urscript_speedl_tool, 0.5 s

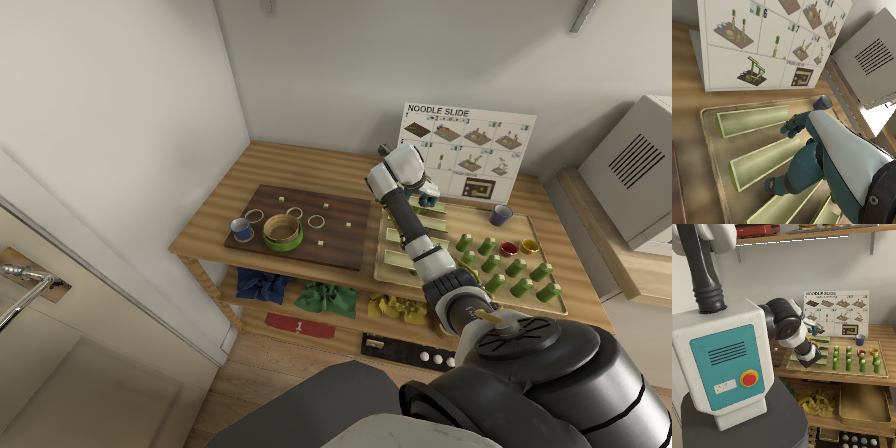R 242 552 557, -4 100 -3, 88 5 48, 74, tips 15 2 125, 24 91 126, 6 92 125, -10 40 66, -21 39 60. Base. Head -29 47. Camera 1450, 1 75 66, 100 -1 0

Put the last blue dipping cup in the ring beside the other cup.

speedl(in_tool([-0.092, 0.212, -0.008, -0.03, 0.01, 0.00]), a=5)
rq_move(59)
set_thumb([0.000, 0.000, 0.000])
set_index([0.000, 0.000, 0.000])
set_middle([0.000, 0.000, 0.000])
set_ring([0.000, 0.000, 0.000])
set_little([0.000, 0.000, 0.000])
set_base([0.000, 0.000, 0.000])
set_head([0.00, 0.00])
